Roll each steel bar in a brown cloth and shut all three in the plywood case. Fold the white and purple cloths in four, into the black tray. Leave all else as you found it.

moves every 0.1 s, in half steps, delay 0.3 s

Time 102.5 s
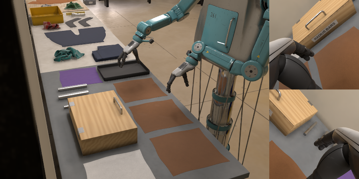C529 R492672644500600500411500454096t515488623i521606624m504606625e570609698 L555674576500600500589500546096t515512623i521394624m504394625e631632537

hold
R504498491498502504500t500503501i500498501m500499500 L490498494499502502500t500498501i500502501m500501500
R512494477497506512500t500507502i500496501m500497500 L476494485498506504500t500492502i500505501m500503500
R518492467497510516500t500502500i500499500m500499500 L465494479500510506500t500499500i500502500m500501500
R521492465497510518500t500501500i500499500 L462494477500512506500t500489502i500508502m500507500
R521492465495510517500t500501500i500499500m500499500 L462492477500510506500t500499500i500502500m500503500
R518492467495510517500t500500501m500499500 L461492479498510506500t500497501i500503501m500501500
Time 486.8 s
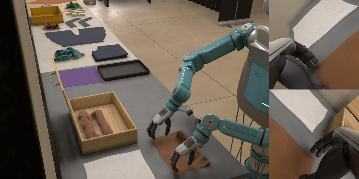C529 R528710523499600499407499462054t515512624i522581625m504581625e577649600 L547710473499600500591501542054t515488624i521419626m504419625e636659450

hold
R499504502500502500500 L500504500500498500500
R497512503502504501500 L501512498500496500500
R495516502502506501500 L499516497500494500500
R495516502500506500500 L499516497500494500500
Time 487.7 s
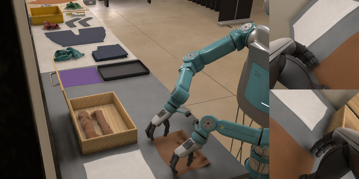C529 R527713523500600500406500465054t515512624i522581625m504581625e577651599 L547713472500600500589500545054t515488624i521419626m504419625e636660452

hold
hold
L500506500
hold
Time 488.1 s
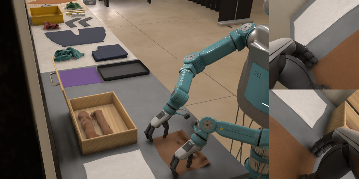C529 R526715523500600500405500468054t515512624i522581625m504581625e578652598 L547715472499600500587501549054t515488624i521419626m504419625e636661453

Lm500499500
hold
Rm500500501 Lm501499500
R500502500t500503500i499499500 Lt500497500i500502500m500501500
R502502501t500507500i499496500m500498500 L502504501t500493500i500505500m500502500
Rt500510499i500494499m500497499 Lt501488499i500507499m500504500
Rt500499500i500501500m500498500 Lt501488499i500507499m500504500
Rt500496500i500503500 Lt501493499m500504500
Ri500502501m500499501 Lm500503500
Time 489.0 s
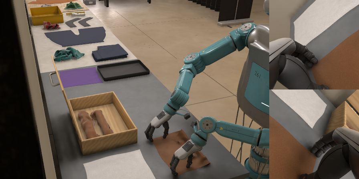C529 R527715523500600500405500468048t515516624i521578625m504581625e578652598 L547715472499600500587500549049t515485624i521422626m504420625e636661453

Rm500499500 Lt500501500i500499500m500501500
R502502501i500499500 L503504499t499506501i500497501m500499501
Rt500500501 Lt499508501i500495501m500497501
Rt500501500 Lt499508501
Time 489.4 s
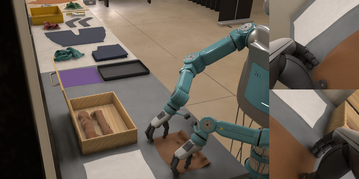C529 R527715523500600500405500468049t515514624i521579626m504579625e578652598 L547715472499600500587501549036t516476623i521427625m504424625e636661453

Rt500501500 Lt500506500m500497500
Lt500505500
hold
Lt500501500i500501499
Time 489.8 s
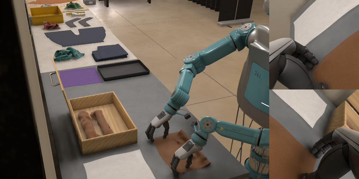C529 R527715524500600500405500468048t515515624i521578625m504578625e578652598 L547715472499600500587501549045t515483624i521423626m504423625e636661453

Rt500506500i500496500m500499500 Lt501494500i500503499m500501500
R500502500t501511499i500493499m500497500 L502504501t501490499i500506499m500503500
Rt501514498i500491499m500495499 Lt501486498i500508499m500504499
Rt501509498m500495499 Lm500504500
R500502500t500504500 Lt500495500i500503500m500503500
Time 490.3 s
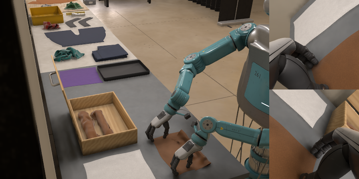C529 R527715524500600500405500468047t515516624i521578625m504578625e578652598 L547715472499600500587501549048t515485624i521424625m504422625e636661453

Rt499499500i500501500m500499500 L503504499t500500501i500500501
Rt499495501i500504501m500502501 L503504499
R500502500t499492501i500506501m500503501 Lt500502501m500501501
Rt499492501
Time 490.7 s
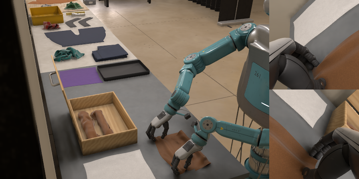C529 R527715524500600500405500468030t516527623i521569624m504573624e578652598 L547715473499600500587501549030t516473623i521431624m504426624e636661453

Rt500494501i500504500 Lm500502500
Rt500497501i500501500m500499500
R502502501 Lt500503500i500499500m500501500
Rt501503500i500498500 L502504501t500505500i500497500m500498500
